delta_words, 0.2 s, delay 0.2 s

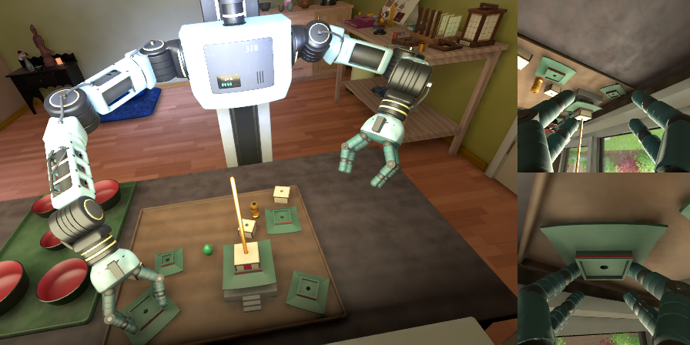R -268 527 253, 45 79 -42, 68 0 74, 48, tips 18 -32 132, 19 33 131, -19 32 131, -19 -32 131. L 199 397 477, -45 79 -42, 68 0 -73, 62, tips 18 39 131, 19 -40 131, -19 -39 131, -19 38 131. Base. Camera 567, -5 62 79, 100 8 0

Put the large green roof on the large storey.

R left 1 up 8 close 17t500510497i500483496m500483496r500516496 L right 0 close 1i500500500m500499500r500500500 B500500500
